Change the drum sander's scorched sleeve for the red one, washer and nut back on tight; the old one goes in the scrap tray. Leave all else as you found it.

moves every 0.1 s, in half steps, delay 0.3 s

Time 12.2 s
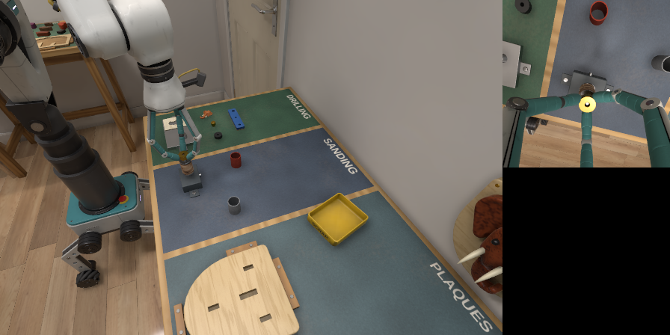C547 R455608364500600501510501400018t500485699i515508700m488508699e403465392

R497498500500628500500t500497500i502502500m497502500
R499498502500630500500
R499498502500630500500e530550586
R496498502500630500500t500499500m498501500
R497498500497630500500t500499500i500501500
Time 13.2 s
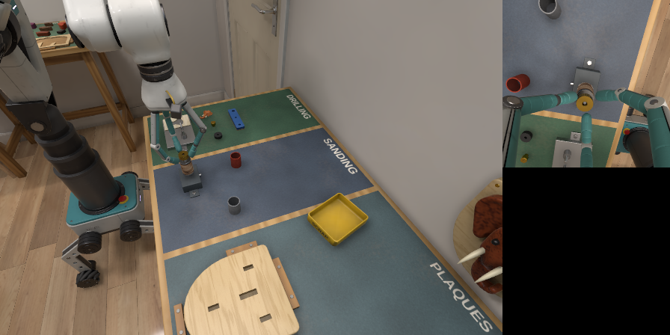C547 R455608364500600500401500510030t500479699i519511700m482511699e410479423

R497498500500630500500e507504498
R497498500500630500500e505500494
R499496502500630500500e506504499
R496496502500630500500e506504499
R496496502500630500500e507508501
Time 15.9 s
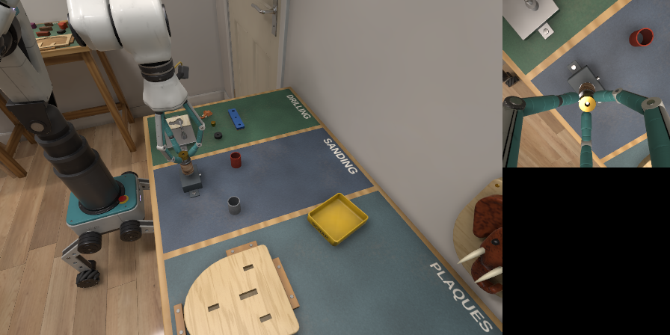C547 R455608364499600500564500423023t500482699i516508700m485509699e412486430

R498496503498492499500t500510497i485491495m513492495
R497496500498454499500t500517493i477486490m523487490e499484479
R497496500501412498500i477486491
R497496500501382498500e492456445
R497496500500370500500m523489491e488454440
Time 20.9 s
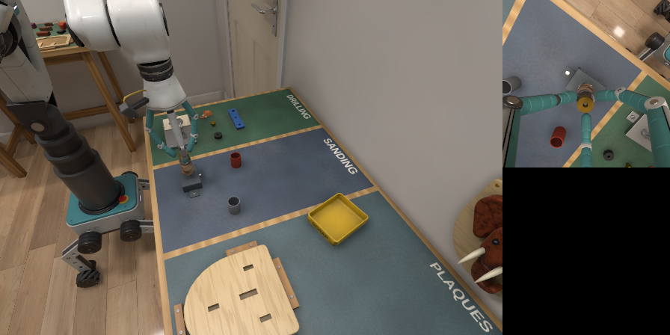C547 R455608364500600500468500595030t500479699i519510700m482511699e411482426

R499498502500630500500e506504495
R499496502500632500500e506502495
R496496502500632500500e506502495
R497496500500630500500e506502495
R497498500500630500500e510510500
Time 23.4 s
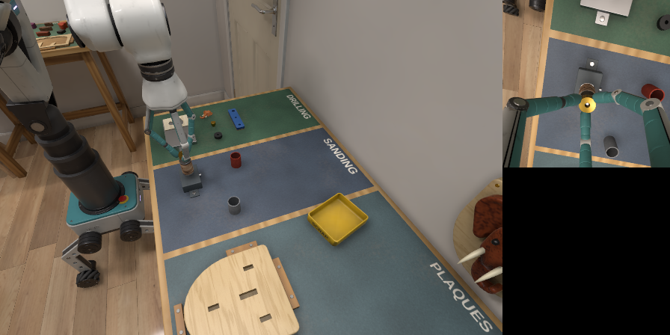C547 R455608363500600500599500513017t500487698i514508700m486507699e409477420

R496496502500368500500t500518494i476484489m528489489e495484454
R496496505500368500500t500516494i479486490m526491490e502496478
R496496505500368500500t500518494i476484489m528490489e505500491
R495496504500368500500t500520492i473483487m531488486e508504499
R495496504500368500500t500523491i470482485m533486485e508506499
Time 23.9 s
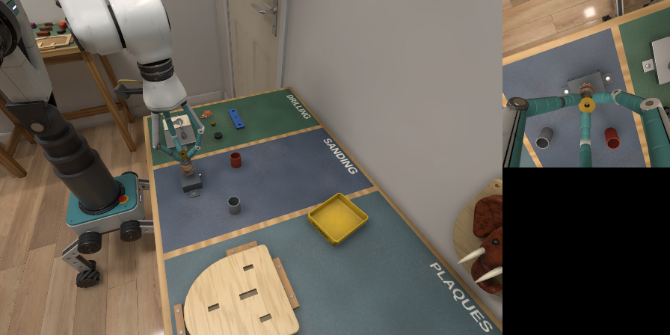C547 R456608363500600500539500592017t500486699i514508699m486507699e405468405

R495496504499368502500e508506499
R493496502499368502500e506504495
R493496502500368500500i469483485m533486485e508502493
R493496502500368500500e506502492
R493496502500368500500e506502492
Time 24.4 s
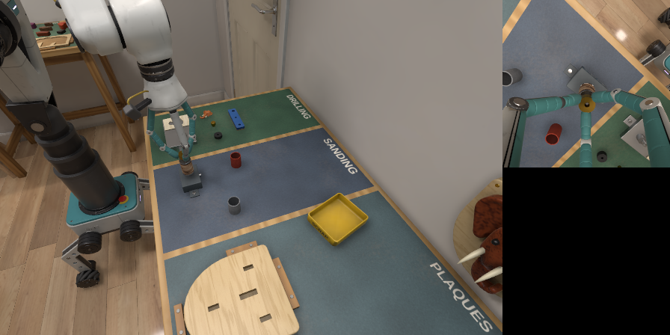C547 R456608363501600500441500581017t500486699i514506699m487507699e404468404

R493496502500368500500e506502492
R492496501500368500500e508504499
R493496499500368500500i468485485e510506503
R493496499500368500500e510506500
R494496501500368500500e510506497
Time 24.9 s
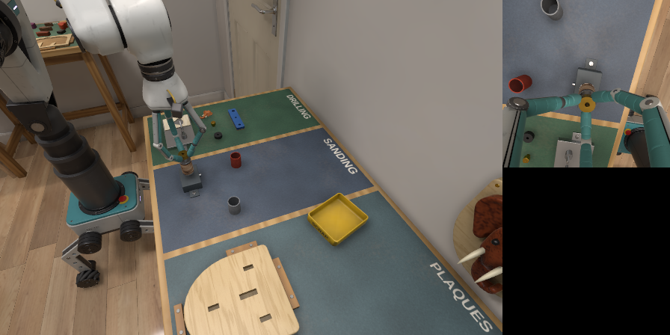C547 R456608364500600500400500490017t500486699i515506699m487507699e404468403

R494496501500368500500e507502488
R496496499500368500500
R496496499500376500500t500517494i475489490m525489490
Rt500505498i491496497m509496497
R496496499500482500500t500499500i501500500m499500500e505502491
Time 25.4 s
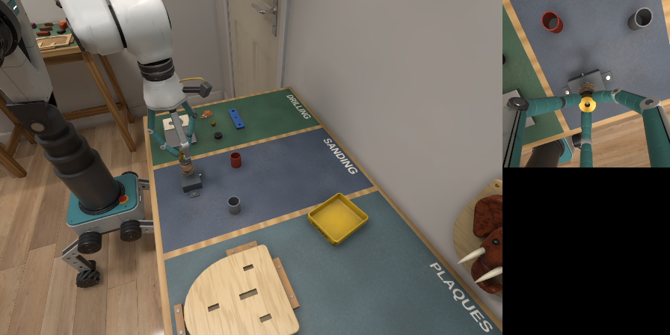C547 R456608364500600501458501409017t500487698i515506699m488507699e404468403

R497496500500548500500t500499500i501500500m499501500
R497496500500594500500t500499500i501501500m499501500
R497496500500620500500t500499500i501501500m498501500
R497498500498628499500t500497500i502502500m497502500e528544588
R497498500498630499500
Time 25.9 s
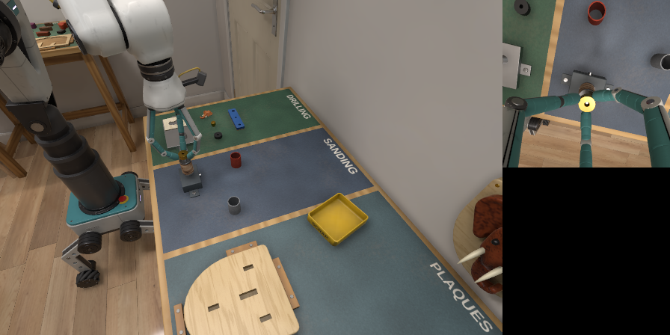C547 R456607364500600501500501400021t500484699i517507700m486508700e403466398

R496498502500630500500t500498500
R496498502500630500500
R499498502500630500500i500501500m499500500
R499498502500630500500t500499500e522548553
R499496502500630500500m499500500e515528527
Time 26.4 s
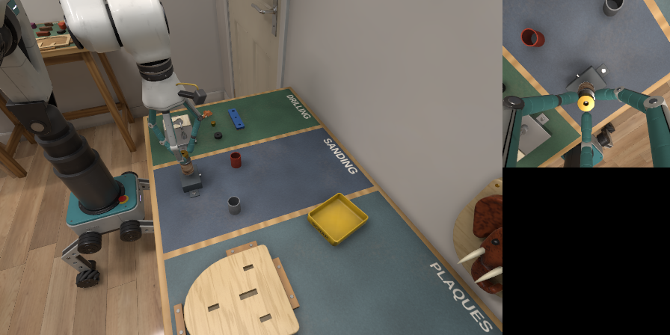C547 R455607364500600501417500444028t500480699i520509700m483510700e408474416

R497496500500630500500i500501500e508508503
R497496500500630500500e506504499
R497498500500630500500t500499501m499500500e507504498
R497498500500630500500e505502494
R497498500500630500500t500499500i499501500e507504498
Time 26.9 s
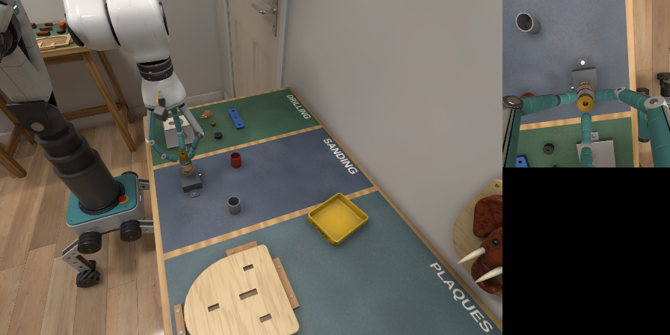C547 R455607364500600500409500542030t500479699i520510700m482511700e410482426

R497498500500630500500e507504498
R498498503500632500500e506502495
R498498503500632500500e507506498
R497496500500630500500e507506498
R497496500500630500500e506502492
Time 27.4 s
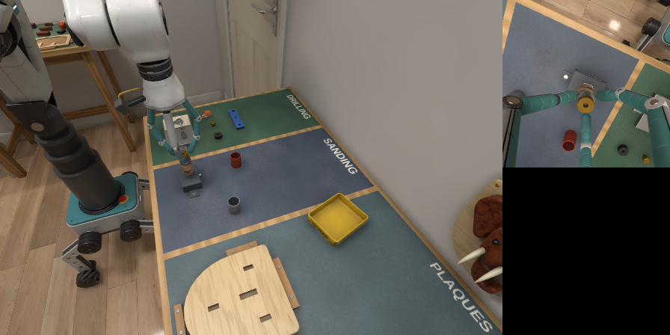C547 R455607363500600500487500599031t500478699i519511700m481511700e410482426

R499496502500630500500e508504496
R499498502500630500500e508504496
R499498502500630500500e510506497
R498498503500632500500e508504496
R497496500500632500500e506502495
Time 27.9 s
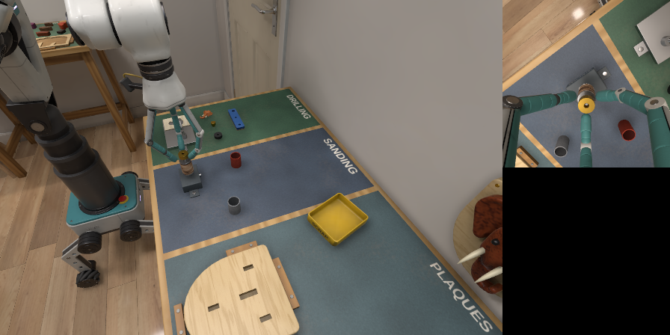C547 R455607364500600500578500562031t500478699i519511700m481511700e410482426

R497496500500630500500t500502500i497498500m503499500e511516509
R497498500501630498500t500504500i495497500m505498500
R497498500500624500500t500504500i495497500m505498500e519542535
R498498503500586500500t500504500i495497500m505497500
Rt500504500i499500499m505497499
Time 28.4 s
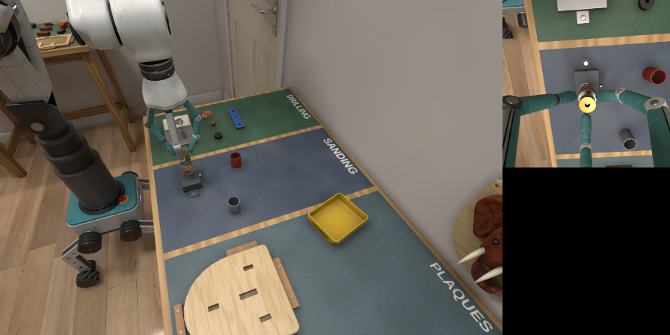C547 R455607364499600500594501466030t500478699i518511700m481510700e411483427

Rt500504500i499501499m501499499
R497498500498502499500t500504500
Rt500507497i486493495m511492495
R497496500t500514494i476487491m521487491
R497496500500492500500t500516493i475486490m524486490
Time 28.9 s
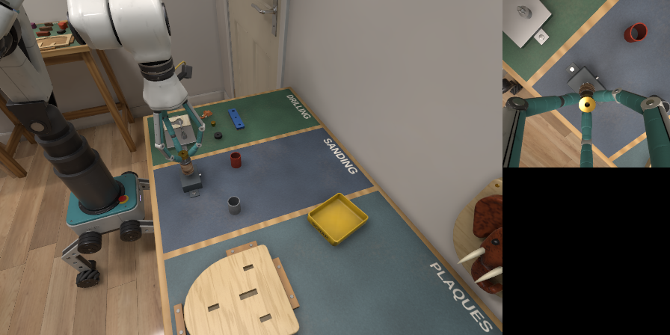C547 R455607364499600500560501420021t500484699i517508700m486509700e413489432

R497496500500454500500t500516494e500484480
R497496500500410500500t500516494i475488490e490448441
R497496500500380500500t500516494i474486489m525487490e483430421
R497496500500370500500t500517494m526488489
R497496500500368500500i474485489m527488489
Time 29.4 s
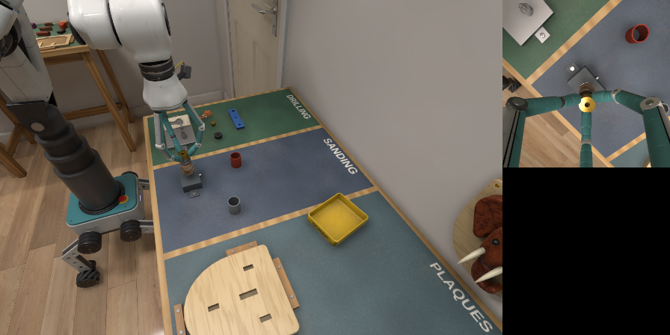C547 R456608364499600500566500425017t500486698i515507699m487507699e412488432

R496496502500368500500t500518494
R496496502502368501500t500518493i473484488m528487488
R496496502502368501500i472484488m529487488
R498496503500368500500t500519493i472483487m530486487
R498496503500368500500t500521492i469482485m533485485e492480445
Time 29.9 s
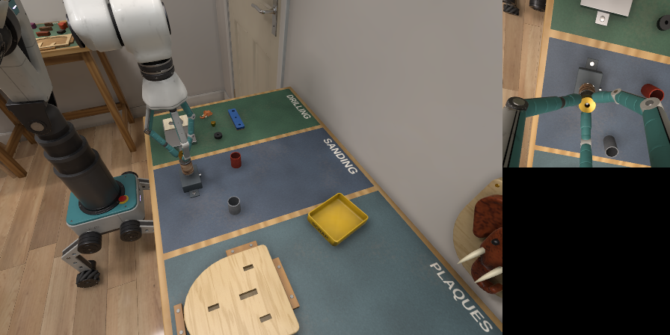C547 R455608363500600499599500513017t500486698i514507699m487507699e408475417

R498496503500368500500i469482485m534485484e500494477
R496496505500368500500e506504499
R496496505500368500500m534485485e508504503
R495496504500368500500e507504498
R495496504500368500500e506504495
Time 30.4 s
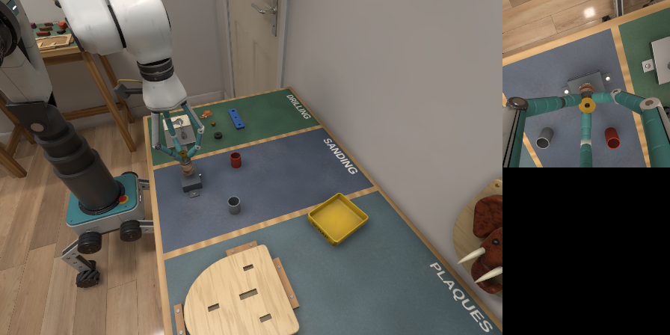C547 R456608363500600500539500592017t500487698i514507699m487507699e404468404

R495496504500368500500e506502495
R493496502500368500500e508502493
R493496502500368500500e506502492
R493496502500368500500e506502492
R493496502500368500500e509506502
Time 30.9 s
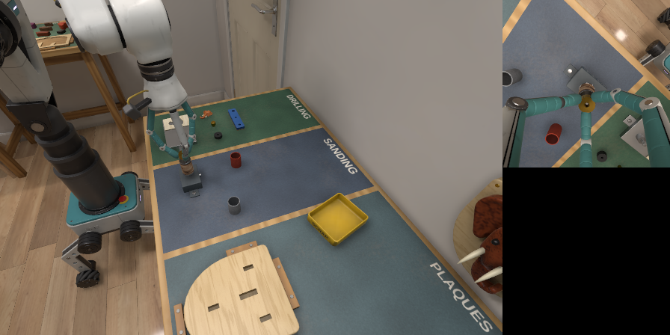C547 R456607363500600500441500581017t500486698i514506699m487507699e404468404

R493496502500368500500e509506505
R494496501498368499500t500523491i468485485m533487485e509506502
R494496501498368499500e508504496
R494496501500368500500e508502493
R493496499500368500500e508504493
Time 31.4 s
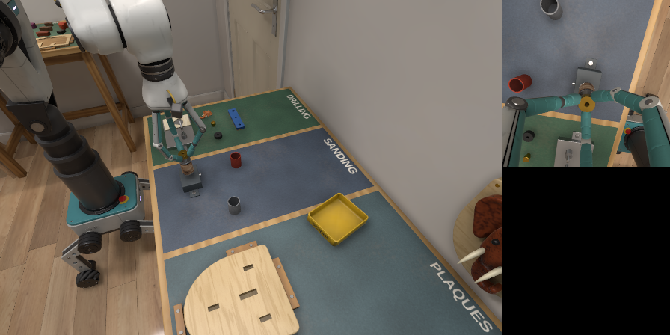C547 R456607364500600501400500490017t500486698i515505699m488507699e404468404

R494496498500368500500i466486485m531485485e504496475
R496496499500368500500
R496496499500376500500t500517494i474490490m524488490
R496496499500422500500t500505498i491496497m508496497
R496496499500480500500t500499500i501500500m500501500e504502488
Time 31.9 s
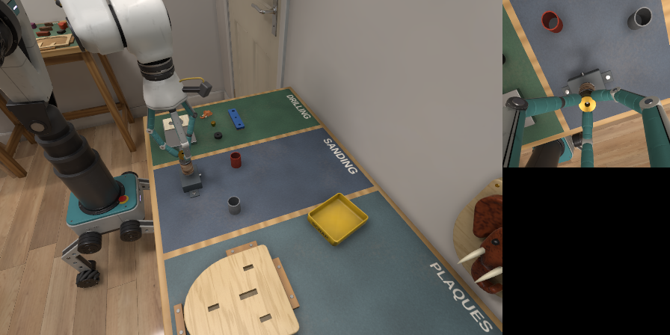C547 R456607364500600500458500409017t500486698i516505699m489509699e404468403

R497496500500548500500t500499500i501500500m499501500
R497496500500596500500t500499500i501500500m499501500
R497496500500622500500t500499500i501501500m498501500e526534581
R497498500500628500500t500497500i502502500m497501500
R499498502498630499500
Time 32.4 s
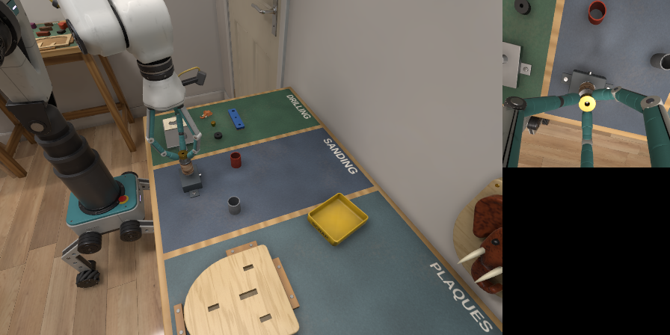C547 R455607364500600500500500400021t500484698i518505700m487509699e403465396

R499498502498630499500m499501500
R499498502498630499500
R497498500500630500500i499502500m498501500
R497498500500630500500t500499501m497500500
R497496500500630500500i499502500e517534533
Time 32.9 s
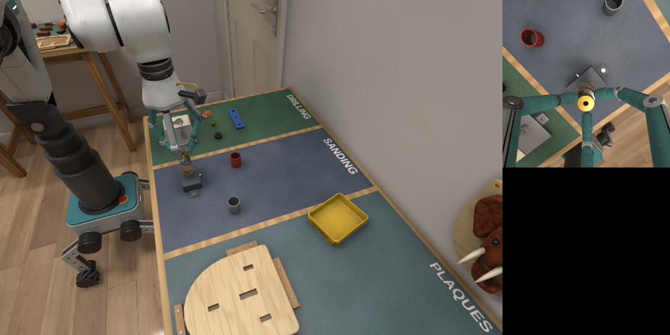C547 R455607364500600500417500444028t500480698i521507700m484511699e407474415

R498496503500630500500t500499501i499502500e508512509
R497496500500630500500t500499500e506506502
R497498500500632500500e507504498
R499498502500632500500t500503500i497498500m502498500e507508501
R498498503500630500500t500505500i495497500m504497500e505502496
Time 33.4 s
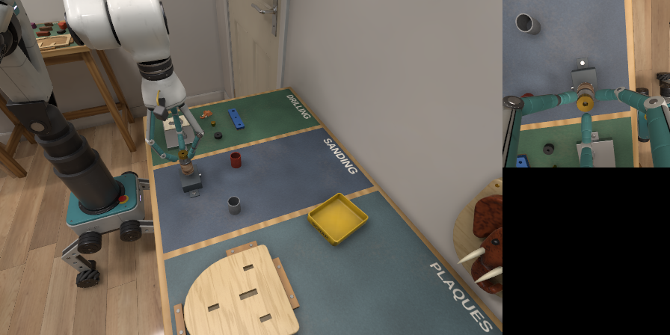C547 R455607364500600500414500551030t500479700i519510700m482511699e410482426

R496498502500622500500i495497500e507506501
R497498500500586500500t500505500i495497500m504498500
Rt500500499i495497500m501500500
Rt500501499i498499499m502499499
Rt500510496i487494494m513491495
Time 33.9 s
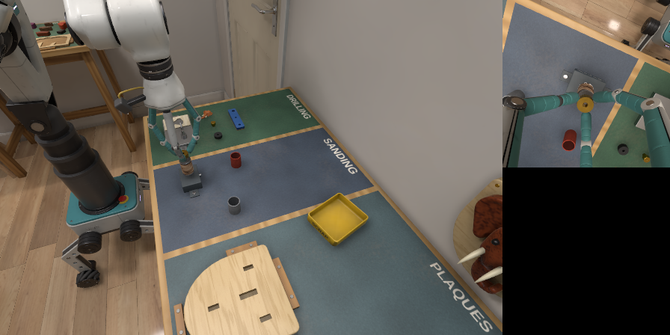C547 R455607364500600500487500599022t500482700i515508700m484509700e410482427

Rt500518494i478489490m521486491
R497496500500494500500t500516495i480489492
R497496500500460500500t500512497i484491494m516489494
R499496502500420500500t500510498i487493495m513490495e495470461
R499496502500392500500t500508498i489494496m511491496
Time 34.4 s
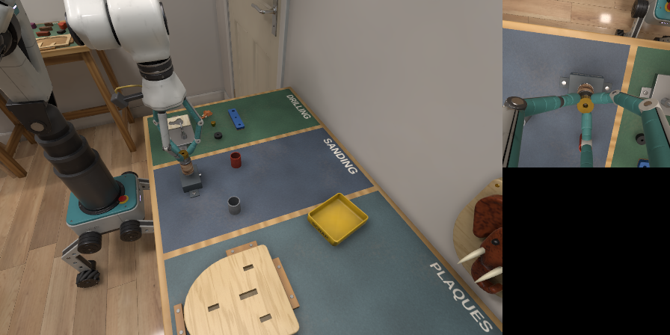C547 R455607364500600500506500600018t500485698i512507699m486509699e411483427

R499496502498382499500t500508498i490495496m510493496
R499496502498380499500e487458432
R499496502500380500500t500507498i491495497
R498496503500382500500t500508497
R498496503500382500500t500509497i490494496m511492496
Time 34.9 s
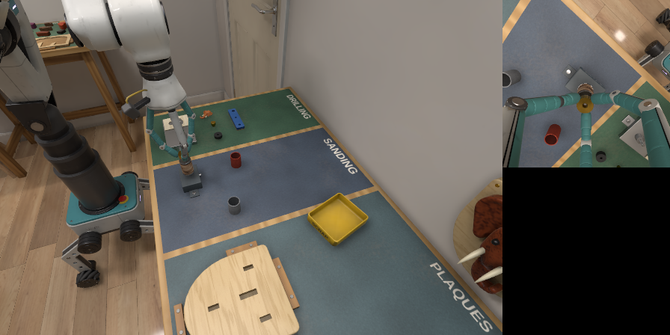C547 R455607363500600500442500581018t500484699i512507699m485508699e409477420

R498496503500382500500e493480444
R498496503502380501500e501492466
R496496505500380500500e505502486
R496496505500380500500e506504495
R495496504500382500500e508506499
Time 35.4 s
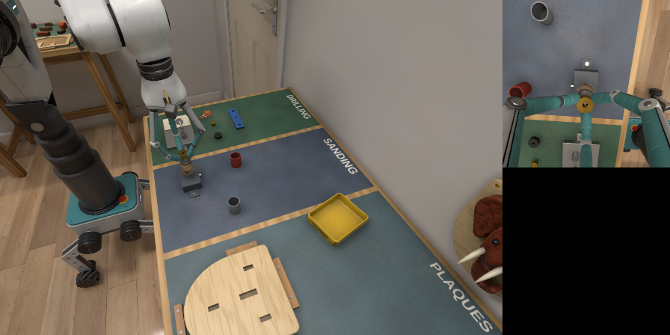C547 R456607363500600500400500502018t500484699i512506699m486508699e404468405

R495496504500382500500e510506500
R495498504502382501500t500508498i488496496m509492496e508502493
R495498504502382501500e504496475
R495498504502380501500
R493496502500388500500e494484432
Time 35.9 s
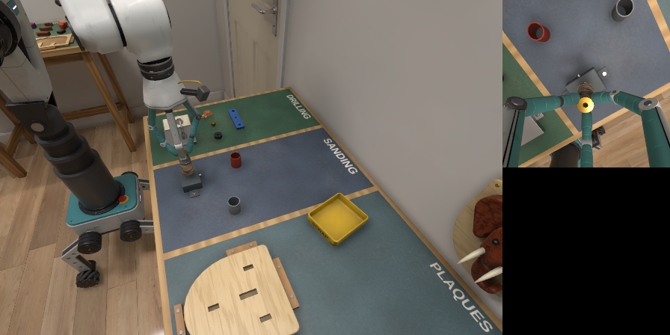C547 R456607363500600500439500421018t500484699i513506699m487509699e404468404

R493494502500418500500
R493492502500456500500m508491496
R493492502500482500500
R494490501500492500500
R494490501
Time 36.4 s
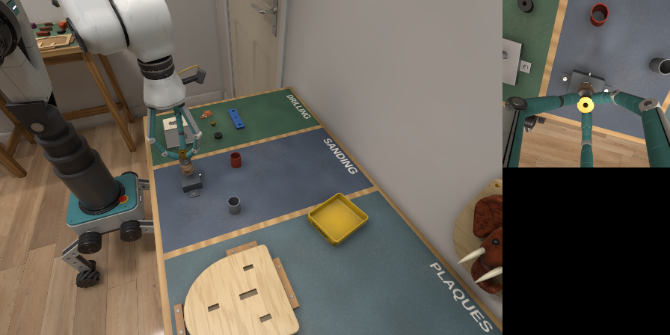C547 R456607364500600500515500401018t500484699i513507699m486509699e402465395

Ri492495497m511492496
hold
hold
R497492500
R499484502
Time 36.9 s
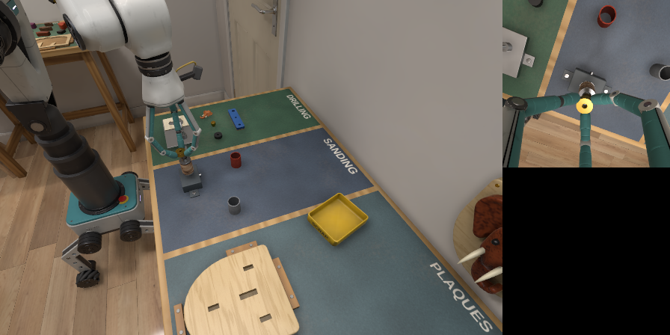C547 R455605364500600500520500402018t500484699i511507699m484508699e401464394

R507468501
R520458497500502500500
R539462495500504500500e518514516
R557478491500506500500e540526511
R583500488500510500500e566542503
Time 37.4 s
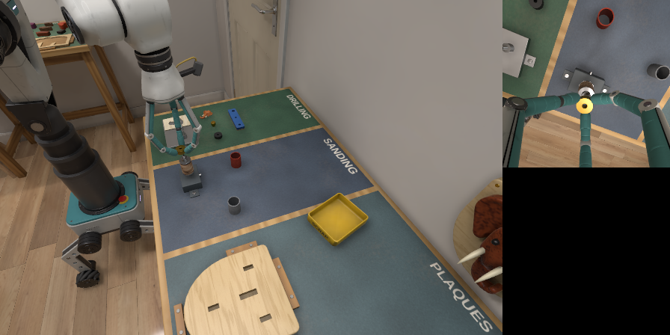C547 R456602363500600500520500402018t500484699i511507699m484508699e400463395

R598518485500514500500i492494497m512493496
R591550487500516500500
R569582490500518500500
R539606495501518498500
R515614497500516497500
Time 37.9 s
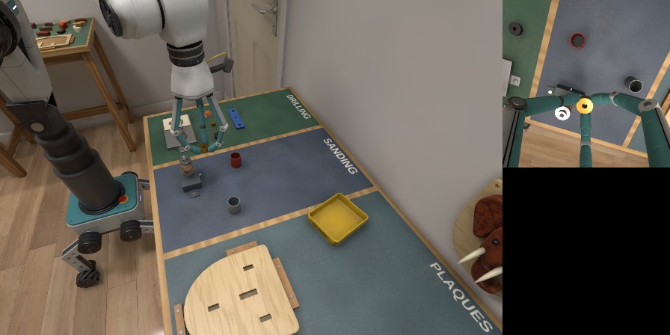C547 R473601361499600500513500401018t500484699i512506699m485508699e408469397

R500602500500510497500
R496582502500506497500e544546476
R496556502e532536482
R496534502t500506498i494497498m508494497e523526487
R497514500t500502499i498499499m503498499e514516488
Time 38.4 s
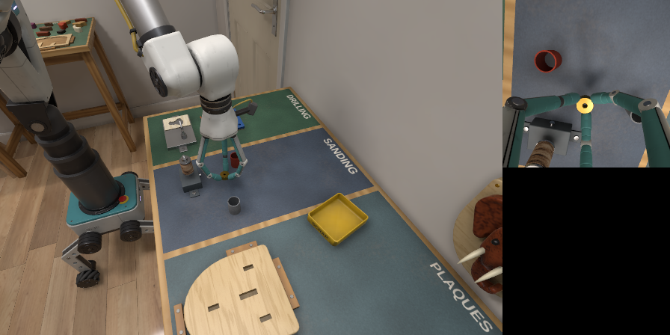C547 R480625360499600500502500400018t500484699i512506699m485508699e425483392

R497502500498498499500t500499500i501500500m499500500e509510492
Rt500499500i501500500m499501500
Rt500498500i501501500m498501500
Rt500498500i502501500m498501500
Rt500495500i505503500m496502500
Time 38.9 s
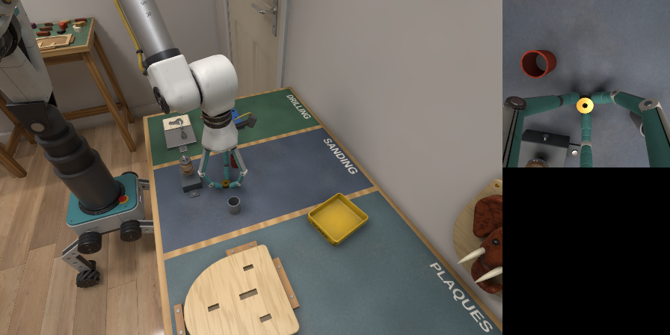C547 R480631360500600500501500400021t500482699i513507700m484509699e429487389

Rt500497500i506504500m497501500
Rt500498500
hold
R499490502
R498476503
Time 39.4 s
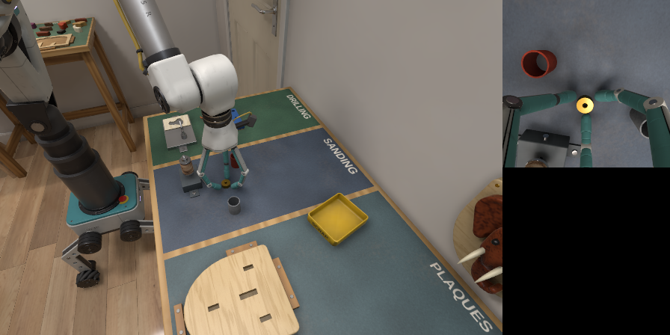C547 R480631360500600500502500400032t500478699i519510700m480511699e429487389

R498452503t500504500i495498500m504498500
R496426502500502500500t500504499i494497498m506497498
R494402501500510500500t500501500i498499500m502500500
R488386503500522500500t500501500i499499500m501500500
R468386506500532500500t500505499i494497499m505497499e448460554
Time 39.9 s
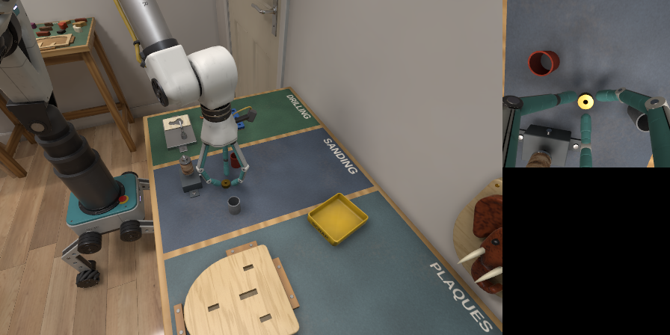C547 R481626360500600500502500400028t500480699i518510700m482510699e427485390

R439400511500540500500t500499500i499500500m500500501e439458556
R416430514500542500500t500503500i495497499m505497499e438462554
R404460517502540501500t500499501i503502501m498501501
R408490515502534501500t500500501
R422512513500526503500
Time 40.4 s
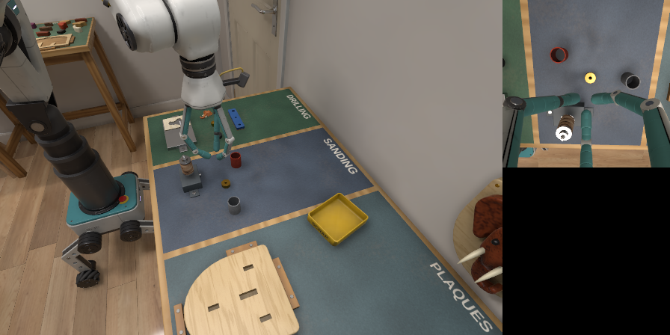C547 R474603361500600500481500402020t500482699i513508699m486508699e414474401

R445530508499518502500
R470544507499510502500i501500500
R485546503
R493538502500502500500
R496524502t500506500i496498500m504498500
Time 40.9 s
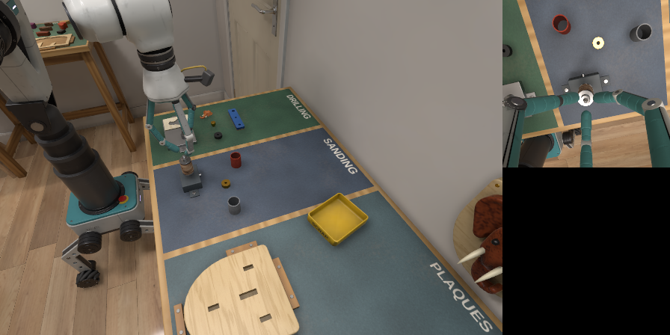C547 R457604364500600500459500409022t500482700i515509699m485509699e404468408

R497510500500498500500
Rt500506500i496498500m504498500
R497498500500498500500t500506500i496498500m500499500
Rt500503499i498499499m502499499
R497500500t500506497i493495497m508495497
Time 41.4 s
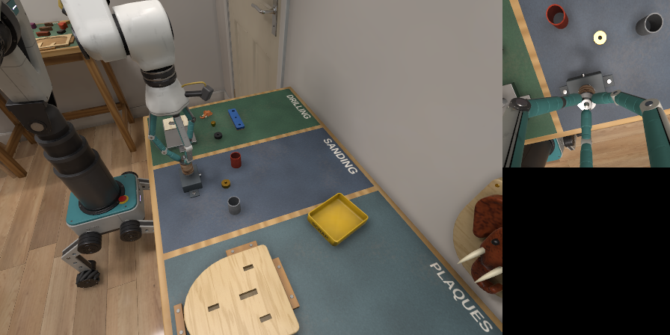C547 R456611364500600500459500409016t500487700i513508699m487507700e407470404

Rt500507496i491494496m510494496
hold
R498498503t500507498
R498494503
R498488503
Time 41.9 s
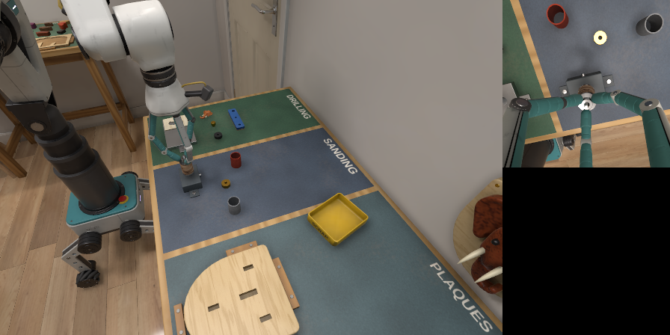C547 R456611364500600500459500409015t500488699i513507699m487507699e407470404

R499482502
R499478502
R499476502
R499476502
R497476500
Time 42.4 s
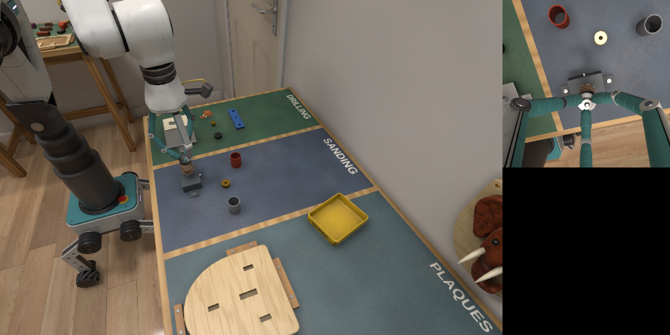C547 R456609364499600500459500409015t500488699i513508699m487507699e406469405

R497472498
R497462490
R498458476e496498502
R500466457500502500500
R501482433500504500500
